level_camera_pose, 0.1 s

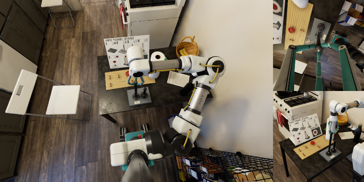R -7 750 362, 0 100 0, -3 0 -100, 22, tips 0 -16 198, 15 8 199, -15 10 199. Camera 1075, 0 93 37, 100 0 0
R498688340500600500497500400022t500500500i500500500m500500500

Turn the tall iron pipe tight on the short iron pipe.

R498688340500600500437500423007t500518494i474488488m521484490
